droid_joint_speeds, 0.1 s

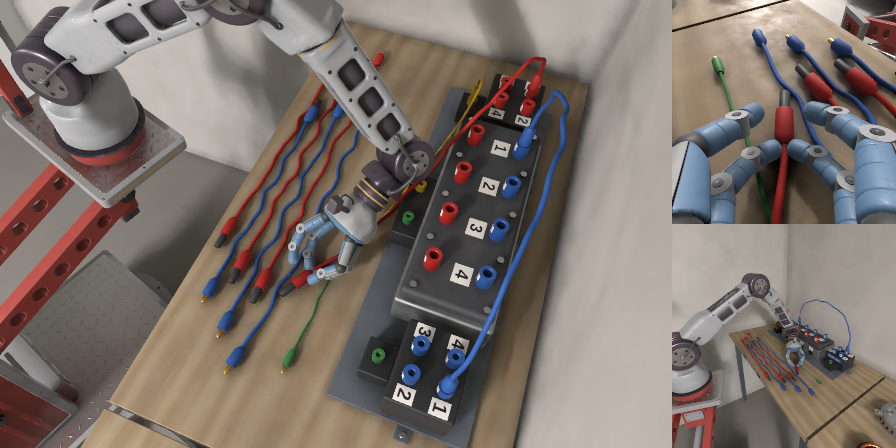R joints 66 52 93 -46 79 -118, 333 -523 29, -83 13 -54, 17 99 -2, 33, tips 18 -24 147, 18 25 147, -18 10 144, -18 -10 144. Torso joints 361. Base. Camera 30 -827 852, 41 34 -85, 64 -77 1

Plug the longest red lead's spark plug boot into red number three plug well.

[0.03, -0.27, 0.17, 0.04, -0.18, 0.03, 0.74, 0.000, 0.000, 0.000, 0.000, 0.000, 0.000, 0.000, 0.000, 0.000, 0.000, 0.000, 0.000, 0.000, 0.000, 0.000, 0.00]
